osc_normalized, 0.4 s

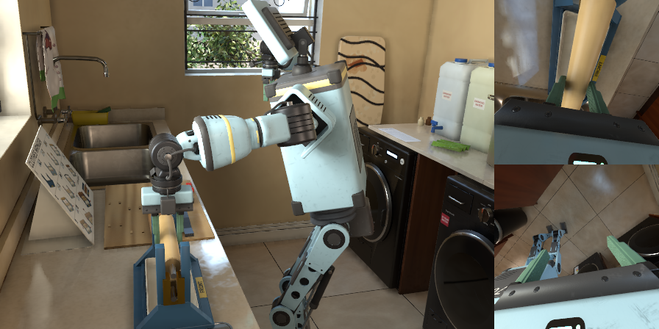R 248 -376 294, 0 0 -100, 0 -100 0, 110. L 239 755 153, -1 1 -100, -89 -45 0, 40. Base. Camera -174 1678 666, 23 -92 -31, -97 -25 3

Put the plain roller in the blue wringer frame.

[0.000, 0.000, 0.000, 0.000, 0.000, 0.000, -1.00, -0.004, 0.008, -0.068, -0.005, -0.003, 0.000, 1.00, 0.000, 0.000, 0.000]
